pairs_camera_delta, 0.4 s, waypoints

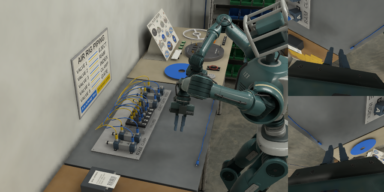R 307 -77 2024, 13 53 84, -87 -34 35, 19. L 163 154 1641, -15 99 8, 99 14 6, 19. Base. Camera 1129, -2 -85 -52

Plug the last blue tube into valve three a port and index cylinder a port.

R: position x=+118 y=+60 z=+60 rotation rx=+18.8 ry=+0.1 rz=-18.1 | L: position x=+91 y=+117 z=-27 rotation rx=-23.6 ry=+15.3 rz=+1.1 | base forward=+0 left=+0 turn_left=+0.0
